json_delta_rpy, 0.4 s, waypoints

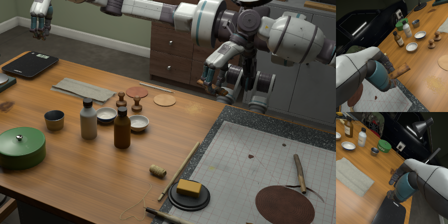R 605 -741 1121, 1 0 -100, 99 17 0, 20, tips 21 37 153, 30 78 154, 6 78 155. L 625 17 1096, 0 0 -100, -91 41 0, 26, tips 21 -35 153, 29 -81 154, 5 -82 154. Camera 1947 360 1840, -78 -31 -54, -40 91 6

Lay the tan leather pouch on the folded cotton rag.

{"right": {"position": {"x": 0.0, "y": 0.0, "z": -0.2}, "rotation": {"roll": 0.1, "pitch": 0.0, "yaw": 0.0}, "grip": 0.18, "thumb": {"thumb_x": 0.3, "thumb_y": -0.4, "thumb_z": 0.1}, "middle": {"middle_x": 0.4, "middle_y": 0.3, "middle_z": 0.3}}, "left": {"position": {"x": -1.5, "y": -150.7, "z": -1.4}, "rotation": {"roll": -0.2, "pitch": -0.2, "yaw": 0.0}, "grip": 0.10, "thumb": {"thumb_x": 1.6, "thumb_y": -17.0, "thumb_z": -4.5}, "index": {"index_x": 0.3, "index_y": 11.8, "index_z": -3.2}, "middle": {"middle_x": 0.4, "middle_y": 6.4, "middle_z": -2.4}}}
